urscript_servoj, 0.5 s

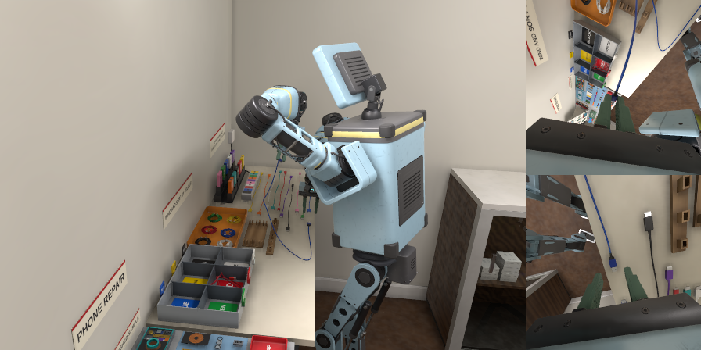R joints 99 14 -113 123 -105 71 171, 267 -25 71, 1 1 -100, 86 51 2, 39. L joints 151 49 -104 135 -46 115 -146, 217 283 400, -12 48 -87, -75 -61 -24, 9. Torso joints 508. Base. Camera -604 1449 872, 57 -74 -35, -78 -62 3
servoj([1.7323, 0.2472, -1.9667, 2.1493, -1.8239, 1.2440, 2.9819]) # right
rq_move(166) # right
servoj([2.6408, 0.8483, -1.8175, 2.3633, -0.8068, 2.0143, -2.5533]) # left
rq_move(234) # left
set_torso([0.508])
set_base([0.000, 0.000, 0.0000])

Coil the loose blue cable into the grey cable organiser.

servoj([1.6458, 0.2435, -1.9768, 2.1024, -1.8812, 1.2562, 2.9957]) # right
rq_move(196) # right
servoj([2.6355, 0.8465, -1.8202, 2.3619, -0.8104, 2.0125, -2.5547]) # left
rq_move(255) # left
set_base([0.000, 0.000, 0.0001])
